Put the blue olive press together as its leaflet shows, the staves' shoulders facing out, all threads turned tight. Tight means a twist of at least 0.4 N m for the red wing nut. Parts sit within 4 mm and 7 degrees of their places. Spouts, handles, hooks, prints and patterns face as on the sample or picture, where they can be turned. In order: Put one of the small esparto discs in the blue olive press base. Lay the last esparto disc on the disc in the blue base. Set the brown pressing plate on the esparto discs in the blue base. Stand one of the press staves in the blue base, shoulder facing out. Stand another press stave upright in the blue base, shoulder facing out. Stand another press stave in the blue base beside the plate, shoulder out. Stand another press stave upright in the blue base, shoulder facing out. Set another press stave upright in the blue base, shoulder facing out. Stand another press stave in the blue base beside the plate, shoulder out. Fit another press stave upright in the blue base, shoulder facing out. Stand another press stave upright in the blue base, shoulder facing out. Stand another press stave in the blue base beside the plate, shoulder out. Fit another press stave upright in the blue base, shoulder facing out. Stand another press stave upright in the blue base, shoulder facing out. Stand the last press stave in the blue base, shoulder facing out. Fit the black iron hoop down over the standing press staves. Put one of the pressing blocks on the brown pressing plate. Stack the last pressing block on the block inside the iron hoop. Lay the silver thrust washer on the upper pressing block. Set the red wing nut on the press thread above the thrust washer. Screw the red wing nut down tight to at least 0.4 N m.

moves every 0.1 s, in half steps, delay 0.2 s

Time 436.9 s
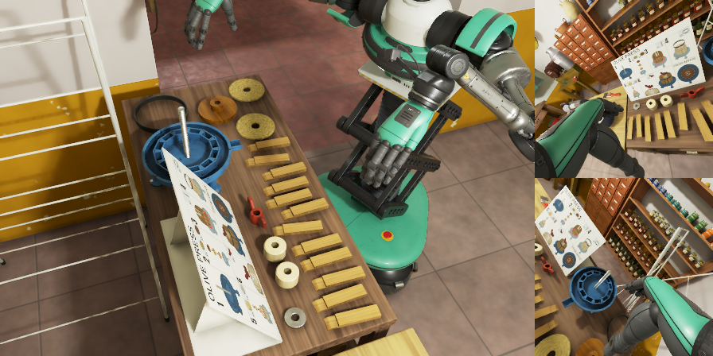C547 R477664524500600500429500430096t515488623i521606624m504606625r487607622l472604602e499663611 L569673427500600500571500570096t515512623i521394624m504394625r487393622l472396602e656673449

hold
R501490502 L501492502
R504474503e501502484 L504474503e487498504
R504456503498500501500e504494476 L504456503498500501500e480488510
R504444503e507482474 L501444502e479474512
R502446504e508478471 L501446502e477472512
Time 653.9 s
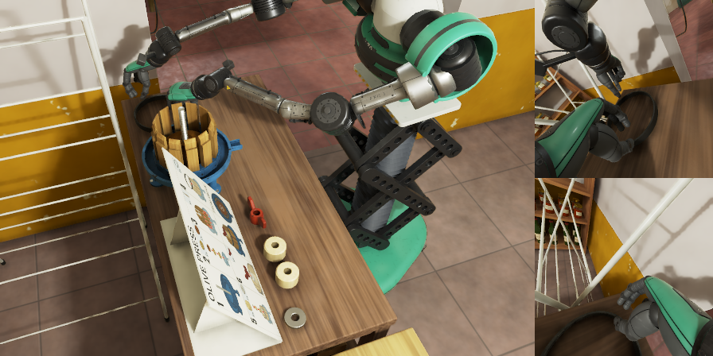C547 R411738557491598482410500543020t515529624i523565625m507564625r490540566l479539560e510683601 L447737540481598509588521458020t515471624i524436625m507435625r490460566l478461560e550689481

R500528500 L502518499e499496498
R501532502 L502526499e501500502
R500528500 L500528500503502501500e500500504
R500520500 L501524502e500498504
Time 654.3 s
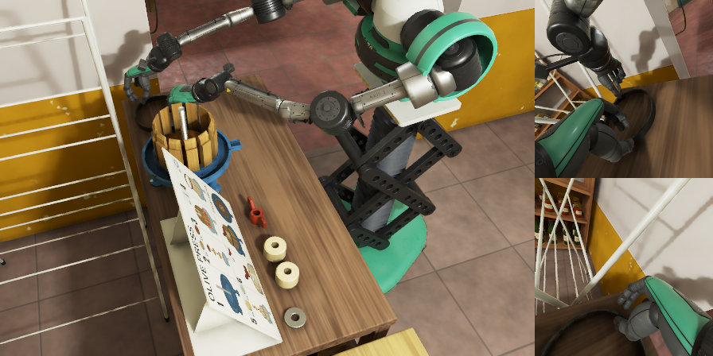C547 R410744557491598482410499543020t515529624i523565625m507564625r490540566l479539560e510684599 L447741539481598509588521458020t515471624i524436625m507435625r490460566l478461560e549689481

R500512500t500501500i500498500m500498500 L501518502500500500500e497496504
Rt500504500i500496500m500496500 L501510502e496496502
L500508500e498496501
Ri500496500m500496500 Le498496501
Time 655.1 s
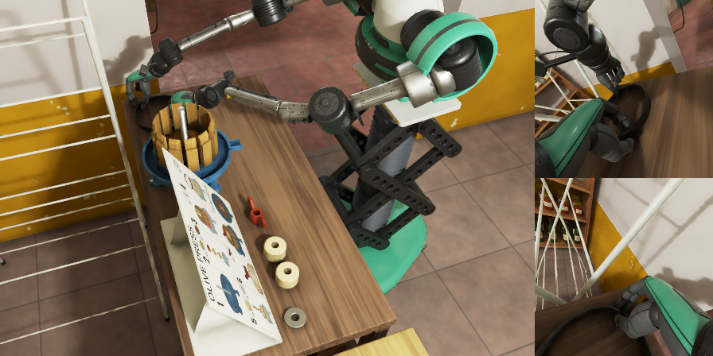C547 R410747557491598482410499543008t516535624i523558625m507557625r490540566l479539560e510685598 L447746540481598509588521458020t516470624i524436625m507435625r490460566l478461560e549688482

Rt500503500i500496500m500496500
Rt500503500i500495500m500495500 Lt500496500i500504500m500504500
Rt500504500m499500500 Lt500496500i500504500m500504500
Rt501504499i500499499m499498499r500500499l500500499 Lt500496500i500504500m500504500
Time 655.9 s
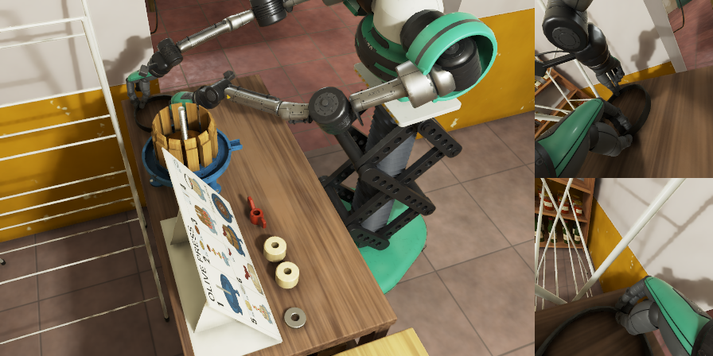C547 R411747557491598482410499543000t515539623i524553625m506553625r490540564l479539557e510685598 L447746540481598509588521458004t515463625i524444625m507444625r490460566l478461560e549688482

Rt501512496r500500497l501501498 Lt500498499i500501500m499500500
Ri499494498r500500497l500500498 Lt501491498i499501499m499501499r500500499l500500499
Rr500500497l500500498 Lt501486496i499503498m499503498r500500497l501500497
Lt502484495i499505498m500506497
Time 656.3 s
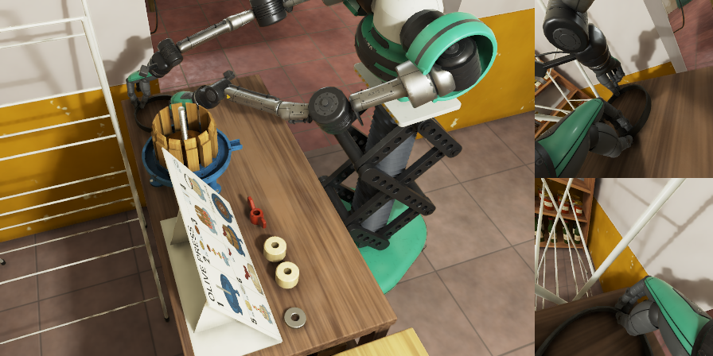C547 R411747557491598482410499543000t515539624i524552625m507553625r490540561l479540555e510685598 L447746540481598509588521458003t515463624i524446625m506446625r490460566l478461560e549688482

Rr500501498l500501498 Lt502486495i499506498r500500497l501499497
Li498507497m500507496r500500497l501499497
Lt501487495
Rr499501499l500501499 Lr500500497l500500498
hold
R500494500 Lr500499497l500500498
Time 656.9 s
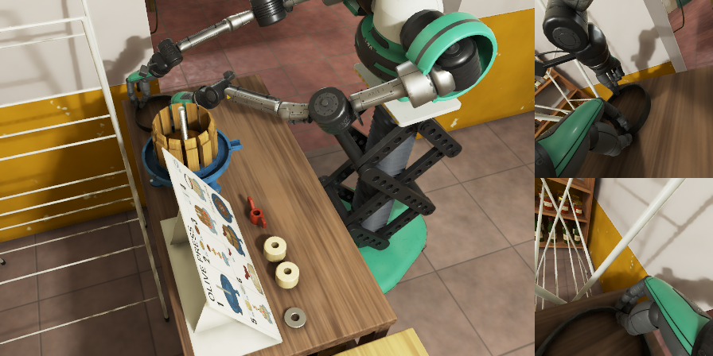C547 R410747557491598482410499543000t515539624i524553625m507553625r490541557l478541552e510685598 L447746540481598509588521458000t515461624i523446625m507446625r490460560l479460554e549688482

R502486499r500501499l500500499
R503472496500498500500 L500494500
R505456491500494500500 L502486499i499506498m499506497r500499498l500499499e496490488
R508434480500490500500 L504470498500498500500e492482475
R513418471500486500500 L508454498500496500500e491476464
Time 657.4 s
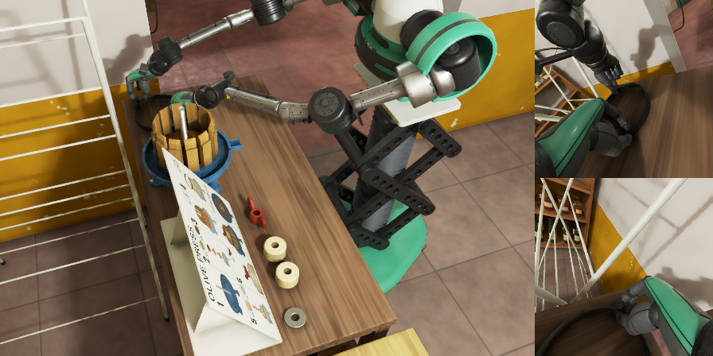C547 R411744556491598482409499542000t515539624i524553625m507553625r490542556l478542551e510684600 L447746540481598509588521458000t515462624i523447625m507447624r490459558l479460553e549687481

R519408462500484500500 L513434496501492502500t502485495m500505498r499499499l500499499e489466452
R523404455499482498500 L519416493501486502500e489454443
R525404447499482498500 L524404486500482500500i499504498m500502499e492454444
R524408441499482498500 L526400480502482499500t501483494i500503499e497460448
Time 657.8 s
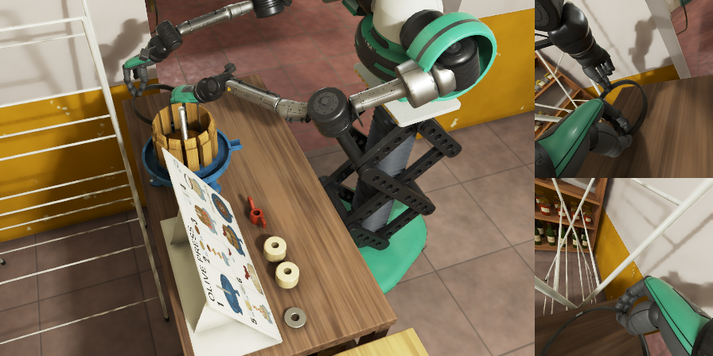C547 R413726551492598481406498533000t515539624i524553625m507555625r490542556l478542551e509679604 L449736539480598508590521462000t515464625i523448625m506449624r490458556l478459551e547681471

R523408435499484498500 L524398472502482499500m500501500
R523410430501486497500t502511496i498493497m498490496r500501499 L523400466500484500500
R525412429501486497500e485462465 L523402457500486500500t500483494
R525412429499486498500 L522404454500488500500
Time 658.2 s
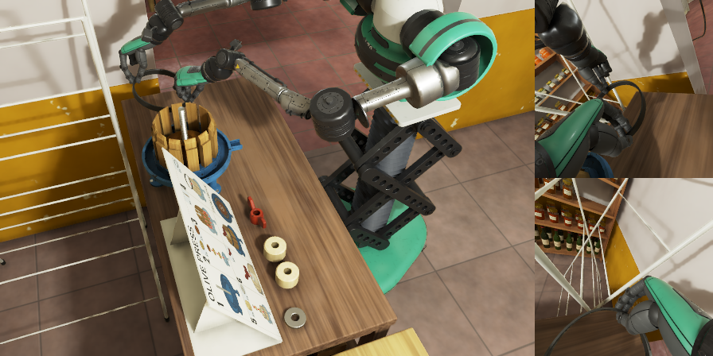C547 R417707539494598480402499522000t514540623i524553625m507555625r490542556l478542551e506673600 L455717534480598507594521474001t515464625i524447625m506449624r490457556l478458551e547673461

R526414431500488500500 L521406452500488500500i499504498
R527420429499488498500 L521406452500486500500
R531438422499486498500 L522408449500486500500
R535458413499486498500t503511496m500491496 L523414446499486498500
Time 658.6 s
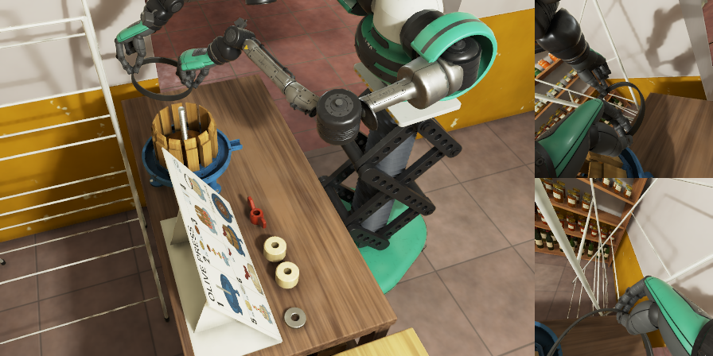C547 R421689525496598481401499513000t514539623i523553625m506555626r490543556l478542551e503665591 L460698525479598505596521482001t515464625i524447625m506450624r490457556l478458551e549667452

R541486404500486500500 L526432440500486500500m499503498
R546506395500484500500e503492443 L529452432500486500500i499503499
R550520393501484497500t503508497i498491497 L532478421498486501500
R548522398499486498500t503507498m499488495 L534500416498484501500i499503499m500501499
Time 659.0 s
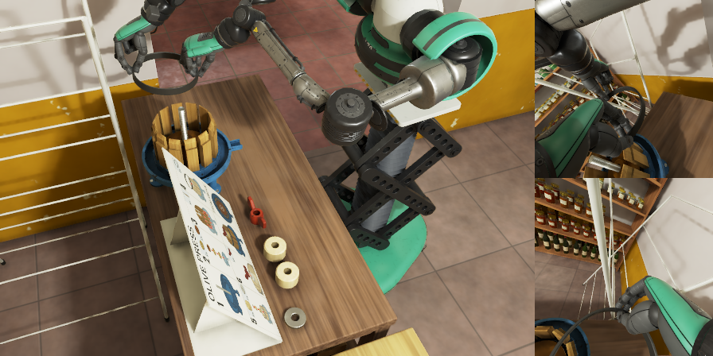C547 R427682507498598480400499503000t514542623i524554625m506557626r490543556l478542551e503662580 L466683514479598503597521492001t516465625i524448624m506451623r490457556l478458551e553662444

R541528417499488498500m499487494 L538514414500484500500t498481494
R532534438500490500500t502506498m499486493 L538520419500484500500m500501500
R521538465m499486493 L532528433500488500500e548510456
R511538486t502508497m499488494 L523534451500492500500m500504498
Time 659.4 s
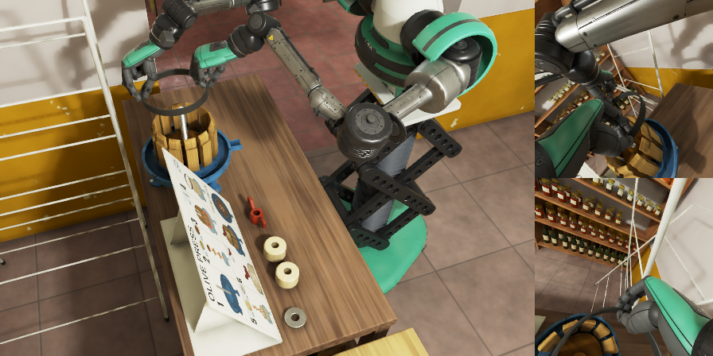C547 R435688488501598480400500493000t515541623i524554626m507556626r490543556l478542551e505663569 L474684498479598501598521502001t516464625i523447625m506450623r490457556l478458551e562665433

R503530496m499490495 L513538471500494500500
R500520500 L505538488t500484494m500507496
L501528497
L501516497
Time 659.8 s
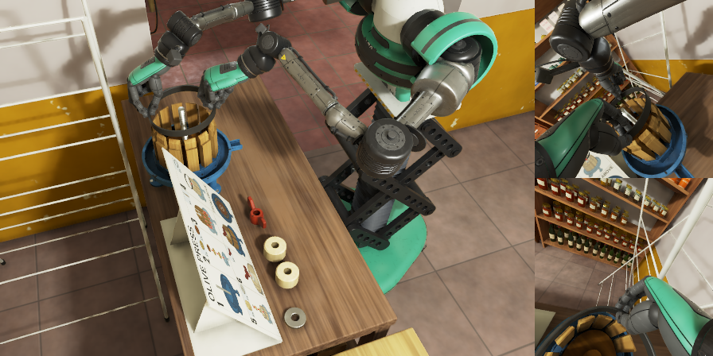C547 R437694485501598480400499492000t515539624i524553625m507553625r490543556l478542551e506666568 L478691489479598500598521507000t514462625i523446625m506447625r490457556l478458551e568668428

hold
hold
L501498502
Lm498508496
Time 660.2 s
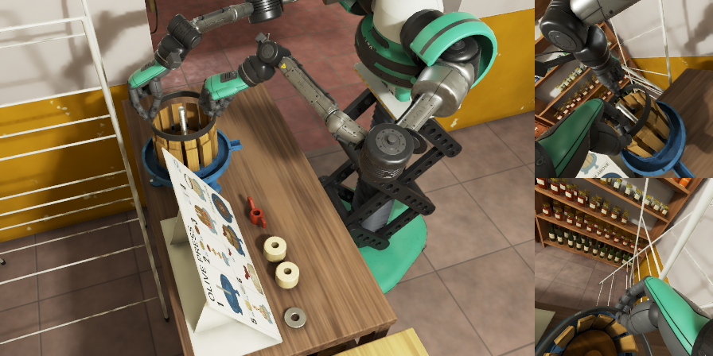C547 R437695485501598480400499492000t515539624i524553625m507553625r490543556l478542551e506666568 L478695489479598500598521507000t514462625i523446625m507447625r490457556l478458551e569669428

hold
hold
R503500501t501511496i498493497m499493496 L500500500497500499500
R501502502497500499500
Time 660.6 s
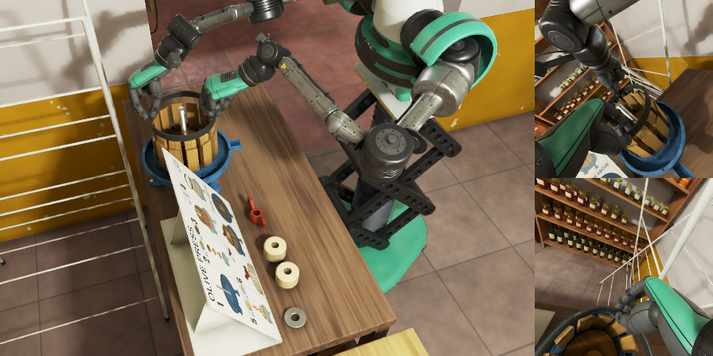C547 R437695485501598480400499492000t515539624i524553625m507553625r490543556l478542551e506666568 L478695489479598499598521507000t514462625i523447625m505447625r490457556l478458551e569669428

R499506503495500498500 L501504502496500500500t502485494i500503499m500509495
R499508503 L499508503496500500500
R499510503497500499500 L499510503
R500512500497500499500 L500510500497498499500
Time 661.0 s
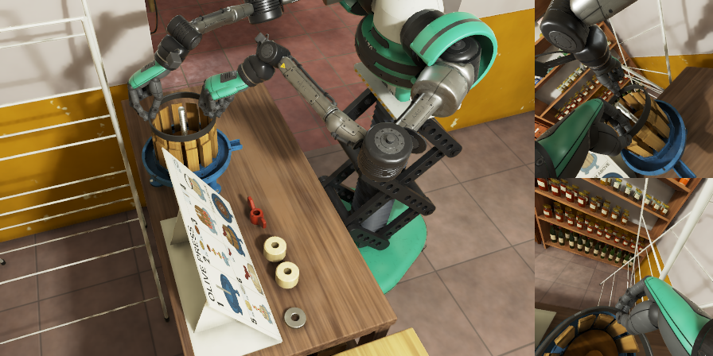C547 R437697485502598478400500492000t515539624i523553625m507553625r490543556l478542551e506667569 L478696489480598497598521507000t514462624i524447625m506448624r490457556l478458551e568669429

R502508499 L502508499
R502504499 L501506502
hold
hold
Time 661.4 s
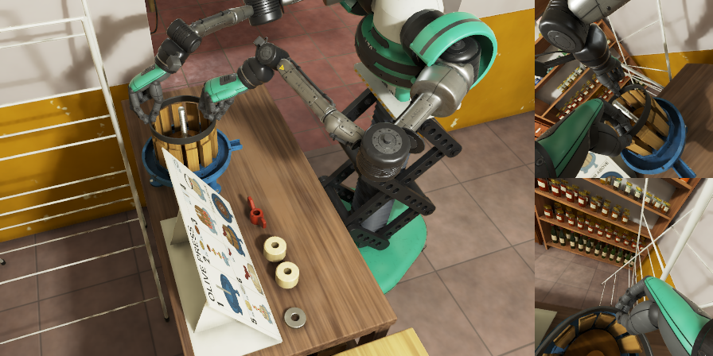C547 R437699485502597477400500492000t515539624i523553625m507553625r490543556l478542551e506668570 L477698489480598496598520507000t514462624i524447625m506448624r490457556l478458551e568670429

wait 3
L503496501
hold
Lt502485495i499502499m499510494
hold
hold
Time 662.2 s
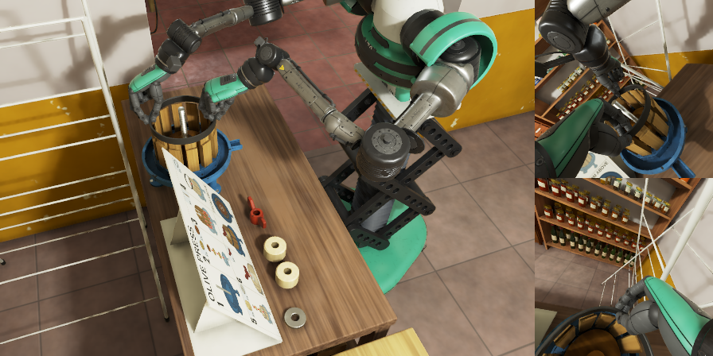C547 R437699485502597477400500492000t515539624i523553625m507553625r490543556l478542551e506669570 L478698489480598496598520507000t514462624i524447625m506448624r490457556l478458551e568670429

R504498503 L500496500
R508498503t501509497i499495498m499495497 L496496500t502489497i500502500m501507496
R512498501t500503499i500498499m500498499 L493496499t501496499i500501500m501502499
R516498501t500499501i500499500m500499500 L490496498t500500499i500499500m500499500
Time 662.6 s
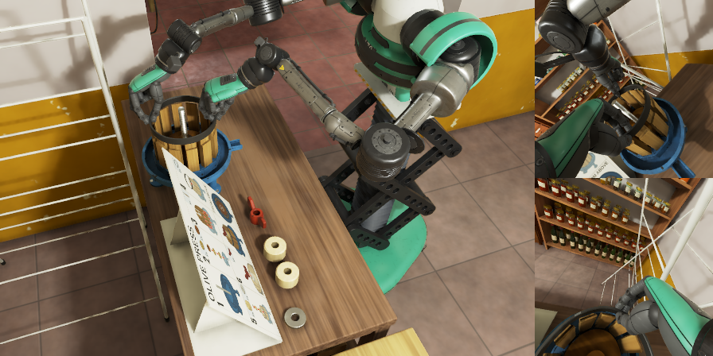C547 R437699486502597477400500492000t515539624i523553625m507553625r490543556l478542551e506669570 L478698489480598496598520507001t514463624i523447625m504448624r490457556l478458551e568670429

R518500500t500497500i499499499m500499499 L488494499t500499499i500497500m499497501
R518500500t500496500i499499499m500499498 L488494499t500497499i500496500m499496501
R513502500t500496500i499499499m500499498 L490496498t501494498i500496500m499496500
R511502499t500493501i499503499m499503498r500499501l500499501 L493498499t501494498i500494500m500493500r500501501l500501501
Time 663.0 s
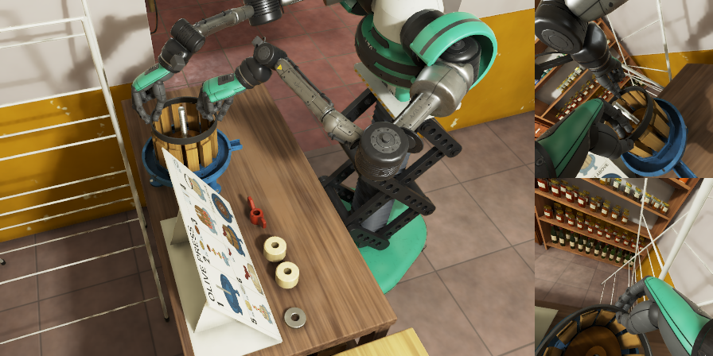C547 R439699486502597477400500492005t515538624i524558627m507558627r490543556l478542551e506670572 L476698489480598496598520507012t513474626i523446625m505447624r490457556l478458551e567670430

R508506498i499503498m499504498r500499502 L495504498i500494501m501493501r500503503l501502503
R505510497i499502497r500500505l501498505 L497510499t502490497i500495501m502494501r500502506l501502505
R505514497i499500498m499500498r500499504l501499504 L499514498t502489497r500501504
R504516498i499498498m499498498r500499507 L500514500t502489497i500498500r500500503
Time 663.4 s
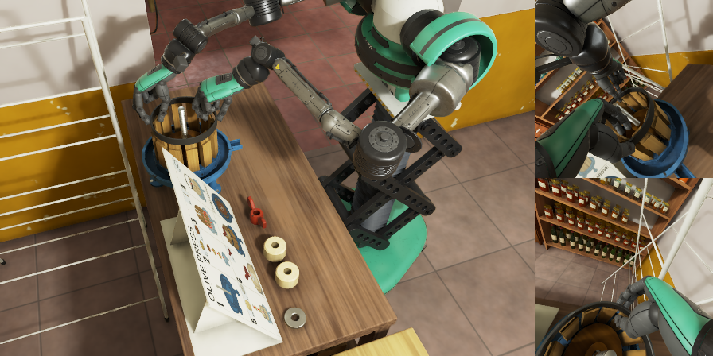C547 R440700486502597477400500492019t515532624i524565626m507566626r490542557l478541552e506671572 L475698489480598496598520507022t514476625i523439625m505440625r490460558l478460553e567670430

R504514500i499496499m499496498l501498503 L500512500m500499500r500500502l500500502
R504512500t500495500i500499499m499499498r500499504l501499503 L500510500t502493498i500496500m500496501
R502508499 L502508499t502495498i500496500m500495500r500500502l500500502
R499504498m500499499r500500501 L504504498t501495498m500496500r500500502
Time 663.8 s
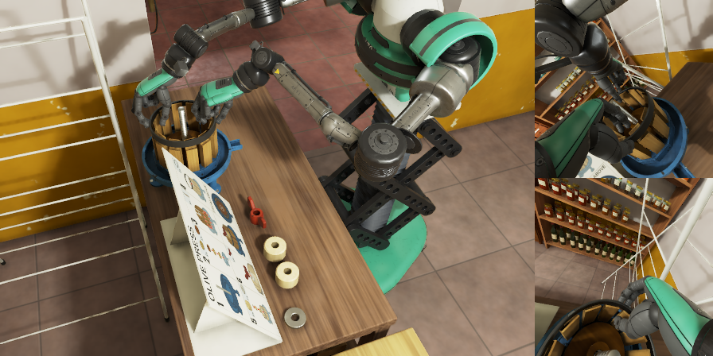C547 R440703486502597477400500492022t515531624i523567625m506567625r490541564l479539557e506672573 L475701489480598495598520507021t515473624i523437625m506437625r490460563l478461557e567671430

R496500497t500499500l500500501 L506502499r500500502l501500502
R495500498i500498500l500500501 L507502501t500497499r500500502
Lt500499500e502494495
Ri500500501m500500501 Lt499502501
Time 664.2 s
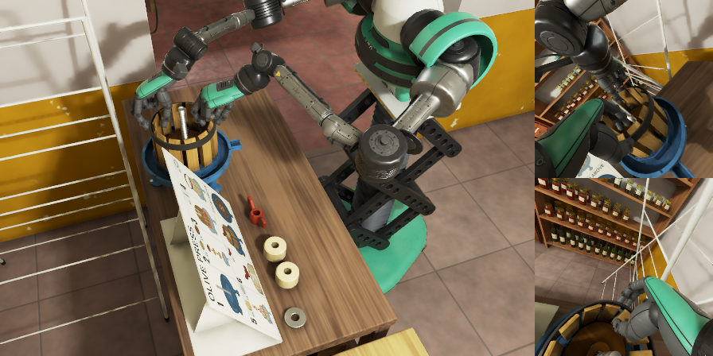C547 R440704485502597477400500492026t515526624i523567624m506567624r490540566l479539558e507672572 L476702489480598496598520507022t516470623i523433625m506433625r490460565l479461559e568672430

Ri500501501 Lt499504501
Lt499504501
R501498502
hold
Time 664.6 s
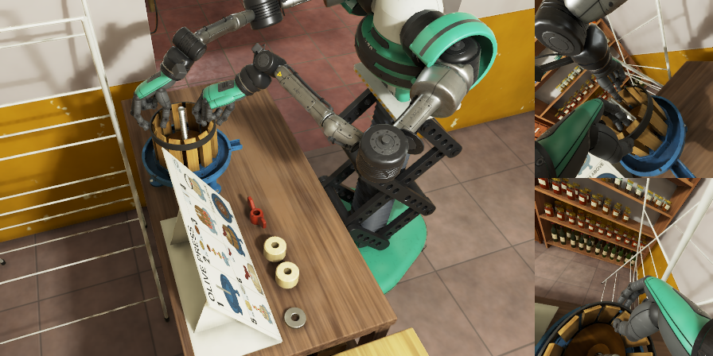C547 R439704485502597477400500492026t515526624i524567625m506567625r490540566l479539559e506672572 L476702489480598496598520507025t515472624i523433625m506433625r490460566l479461559e568671429

R500498500 L500498500
R500492500e496490502 L500490500
R500480500 L502478499500502500500
R500464504500498500500 L503460501
R504454512501496502500l500500501 L504444498500504500500
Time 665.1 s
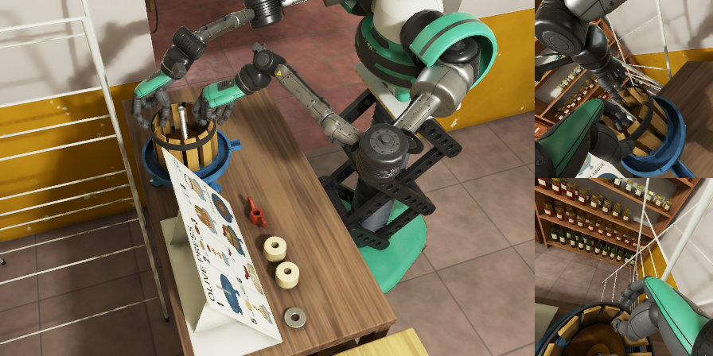C547 R439702486502597477400500492026t515526624i524567625m506567625r490540566l479539559e506671572 L476701489480598496598520507026t515473624i523433625m506433625r490460566l479461559e567670429

R509454531504492503500 L508444489499512498500
R515464553505486502500 L516458474498522496500t500504500i500496500m500497500
R520478577508478503500 L526488458496534496500t500510500i500491500m500491500
R525492595511472504500 L534514443496544496500t500514500i500486500m500486500
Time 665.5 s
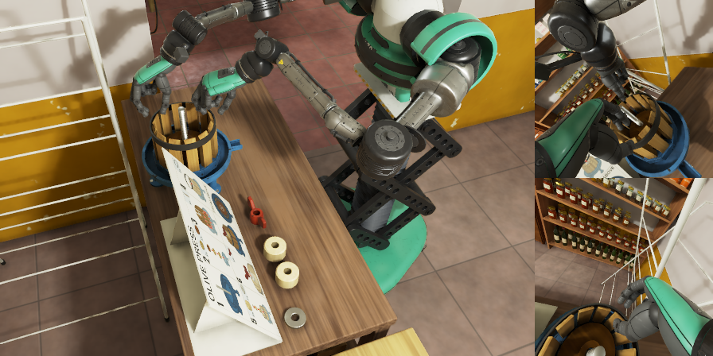C547 R441694492502598479401499486026t515526624i524567625m506567625r490540566l479539560e504669578 L478690486481598497598519498027t515474624i523432625m506432625r490460566l479461559e569666427

R527500605511470504500e506510611 L540534431497550495500t500517500i500483500m500483500
R530500606511470504500 L542540428497552495500t500513500i500487500m500487500
R530502606511470504500 L544544427496552496500
R530502606513470503500 L542544428495552494500
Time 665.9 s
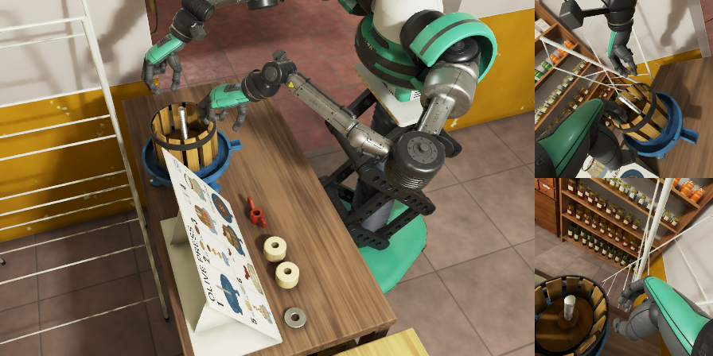C547 R446692512502599486406497467026t515526624i524567625m506567625r490540566l479539560e506671600 L486696473484599500592515465063t515492624i523414625m506414625r490460566l479461559e585666417

R528502607513470503500 L542542428496552493500
R529500604512470501500 L542544428496552493500
R528502598510472502500 L542544428495552494500
R524500584508474503500 L543544429495552494500
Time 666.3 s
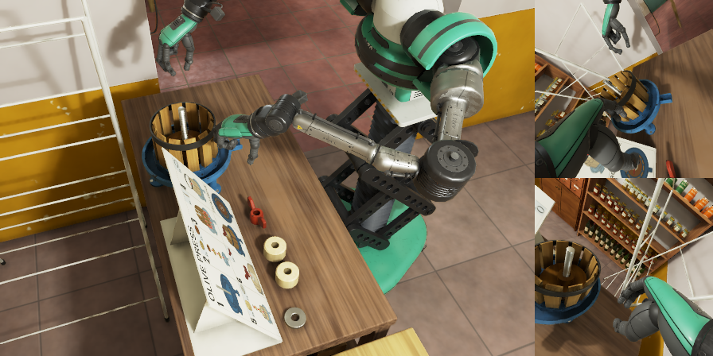C547 R452693534501600495415498447026t515526624i524567625m506567625r490540566l479539560e512671621 L495705458488599502574510434068t515495624i523412625m506411625r490460566l479461559e596667414

R516500564507480501500 L543544429495552494500e504504500
R511500539504488500500 L542544428496554493500e495504503
R504500518 L540544429496554493500e485506505
L541546430495552494500
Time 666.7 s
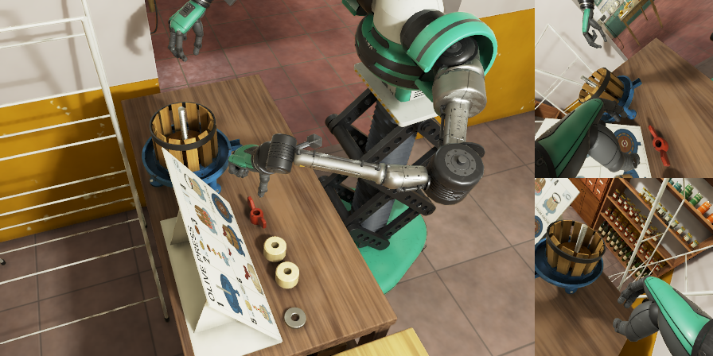C547 R456693548500600500423499436026t515526624i524567625m506567625r490540566l479539560e519668632 L504714443493600503545506411068t515495624i523412625m506411625r490460566l479461559e598669414

L541544430495552494500
L540546433495552494500
R500500500 L534548443495546494500
L527548455496538496500
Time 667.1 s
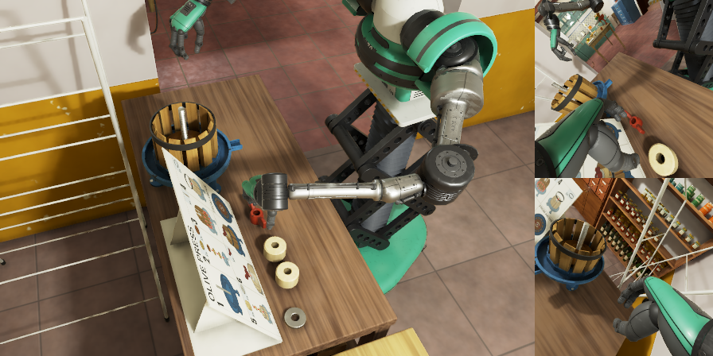C547 R456693549500600500424500436026t515526624i524567625m506567625r490540566l479539560e520668633 L512723429497600502510502400068t515495624i523412625m506411625r490460566l479461559e594671415

L515540472496526497500
L509528487496514497500
L504516496496506497500
hold
